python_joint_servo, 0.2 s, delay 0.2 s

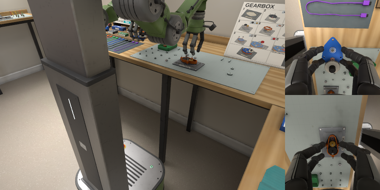R joints -4 -37 78 72 120 149 -56, 414 -173 933, 0 1 -100, -100 2 0, 34, tips 18 -25 146, 18 25 145, -18 31 146, -18 -31 147. L joints -3 -32 74 74 69 -158 -109, 420 182 942, 0 0 -100, 100 -1 0, 42, tips 18 29 146, 18 -29 146, -18 -28 146, -18 28 146. Torso joints 746. Base. Camera -403 -536 1246, 63 54 -55, 64 -77 -2
right.servo_j([-0.063, -0.639, 1.363, 1.259, 2.086, 2.609, -0.985])
right.gripper.move(0.034)
right.move_thumb(0.018, -0.025, 0.146)
right.move_index(0.018, 0.025, 0.145)
right.move_middle(-0.018, 0.031, 0.146)
right.move_ring(-0.018, -0.031, 0.147)
left.servo_j([-0.050, -0.561, 1.300, 1.294, 1.201, -2.763, -1.904])
left.gripper.move(0.042)
left.move_thumb(0.018, 0.029, 0.146)
left.move_index(0.018, -0.029, 0.146)
left.move_middle(-0.018, -0.028, 0.146)
left.move_ring(-0.018, 0.028, 0.146)
torso.move(0.746)
base.move(0.000, 0.000, 0.000)

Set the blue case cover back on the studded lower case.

right.servo_j([0.192, -0.670, 1.488, 1.164, 2.074, 2.616, -1.247])
right.gripper.move(0.058)
right.move_thumb(0.018, -0.037, 0.147)
right.move_index(0.018, 0.037, 0.146)
right.move_middle(-0.018, 0.039, 0.146)
right.move_ring(-0.018, -0.039, 0.147)
left.servo_j([-0.317, -0.520, 1.342, 1.183, 1.134, -2.678, -1.707])
left.gripper.move(0.027)
left.move_thumb(0.018, 0.012, 0.141)
left.move_index(0.019, -0.005, 0.138)
left.move_middle(-0.017, -0.007, 0.140)
left.move_ring(-0.017, 0.007, 0.139)
